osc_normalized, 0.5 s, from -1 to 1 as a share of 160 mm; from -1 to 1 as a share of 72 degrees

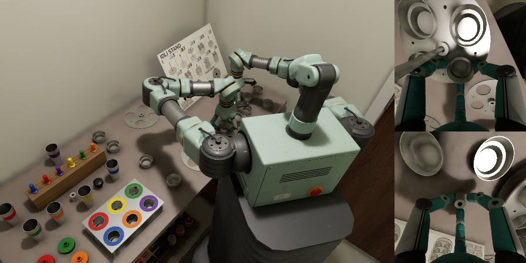R 621 -49 34, 0 0 -100, -65 76 0, 29, tips 0 -22 147, 20 11 147, -20 12 146. L 428 49 56, 10 -10 -99, -86 -52 -4, 53, tips 0 34 146, 31 -18 147, -30 -16 146. Base. Camera -440 409 969, 67 -18 -72, -22 -98 4

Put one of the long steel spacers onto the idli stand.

[-0.002, -0.003, -0.004, 0.000, 0.000, 0.000, 0.83, 0.000, 0.051, 0.001, -0.042, -0.020, 0.001, 0.031, -0.016, 0.001, 0.023, 0.044, 0.182, 0.004, 0.007, 0.014, 0.13, 0.000, 0.018, 0.000, 0.010, -0.002, 0.000, -0.009, -0.008, 0.000, 0.000, 0.000, 0.000]
